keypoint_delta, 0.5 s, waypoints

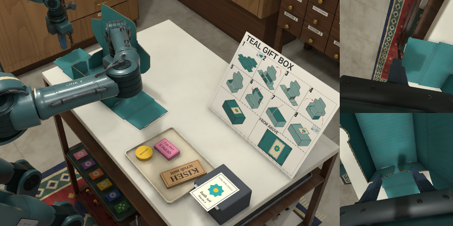R -172 1027 1202, 0 100 1, 72 -1 70, 71. L -427 1072 1473, 1 100 1, 70 0 -72, 0. Base. Camera 1108, -1 70 71, 100 1 0

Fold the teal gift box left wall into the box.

R502513501494498494500501500 L503502502499501499499501499 B500500500
